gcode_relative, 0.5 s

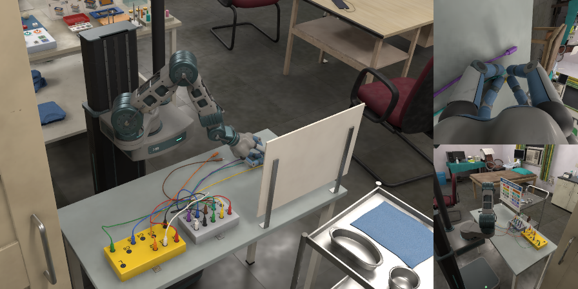R 411 329 23, 28 72 -64, 82 16 54, 14, tips 0 -17 157, 15 0 156, 0 16 156, -18 0 156. Base. Camera 1520 -892 1289, -60 53 -60, 63 77 5

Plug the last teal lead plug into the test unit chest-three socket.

G91 G1 X-0.4 Y0.3 Z20.9 A0.0 B0.0 C0.0 S12.4
